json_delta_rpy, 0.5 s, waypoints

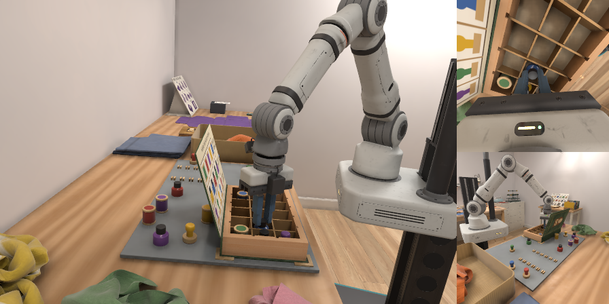R 363 457 59, 0 0 -100, -72 -69 0, 19. Camera 286 1101 402, 24 -93 -29, -96 -27 7

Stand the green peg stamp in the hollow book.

{"arm": {"position": {"x": 0.0, "y": 0.0, "z": -1.4}, "grip": 0.31}}
